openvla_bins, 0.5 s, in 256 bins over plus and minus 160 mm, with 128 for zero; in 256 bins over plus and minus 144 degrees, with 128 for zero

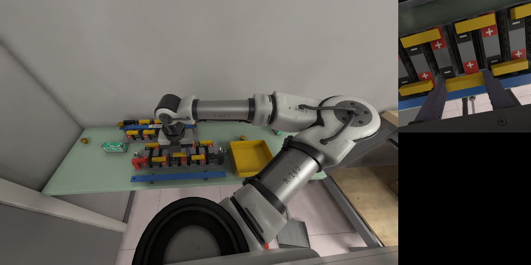R -77 82 526, 0 64 77, 100 -4 3, 53. Base. Head -6 48. Camera 544, 0 -66 -75

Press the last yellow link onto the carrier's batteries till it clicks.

123 132 129 128 128 127 100 128 128 128 128 128
